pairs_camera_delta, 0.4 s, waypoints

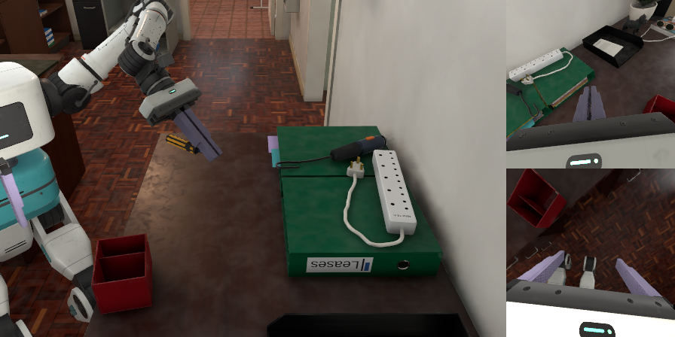R -484 123 756, 1 83 55, -71 39 -59, 128. L -85 -32 898, 63 78 -1, -58 46 -67, 4. Camera 1445, -1 -83 -55

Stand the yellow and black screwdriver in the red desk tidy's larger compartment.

R: position x=+0 y=+0 z=+0 | L: position x=-13 y=-10 z=-24 rotation rx=-0.1 ry=+4.7 rz=+3.3 grip=-4
